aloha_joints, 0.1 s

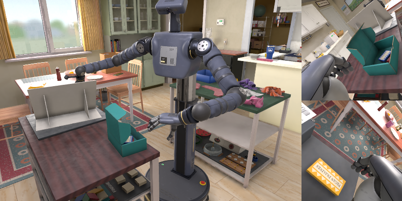R joints -11 67 9 86 35 -95 98, 343 -674 947, -5 8 -100, -28 -96 -6, 88, tips 15 -5 124, 21 98 125, 4 98 125, -13 99 122, -27 96 106. L joints 29 46 -22 81 109 -72 -73, 539 251 999, 11 -41 -91, -24 87 -42, 71, tips 15 -4 125, 21 -90 126, 4 -90 125, -12 -91 121, -27 -91 108. Torso joints 810. Base. Camera 1231 771 1468, -72 -60 -34, -63 78 -2
[0.501, 0.801, -0.392, 1.409, 1.894, -1.263, -1.275, 0.74, 0.015, -0.004, 0.125, 0.021, -0.090, 0.126, 0.004, -0.090, 0.125, -0.012, -0.091, 0.121, -0.027, -0.091, 0.108, -0.196, 1.161, 0.156, 1.505, 0.604, -1.654, 1.707, 0.92, 0.015, -0.005, 0.124, 0.021, 0.098, 0.125, 0.004, 0.098, 0.125, -0.013, 0.099, 0.122, -0.027, 0.096, 0.106, 0.810, 0.000, 0.000, 0.000]

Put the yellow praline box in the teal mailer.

[0.500, 0.801, -0.392, 1.408, 1.896, -1.264, -1.276, 0.74, 0.015, -0.003, 0.125, 0.021, -0.089, 0.126, 0.004, -0.090, 0.125, -0.012, -0.090, 0.121, -0.028, -0.092, 0.108, 0.053, 1.113, -0.025, 1.314, 0.495, -1.612, 1.755, 0.92, 0.015, -0.005, 0.125, 0.021, 0.098, 0.125, 0.004, 0.098, 0.125, -0.013, 0.099, 0.122, -0.028, 0.099, 0.105, 0.810, 0.000, 0.000, 0.000]
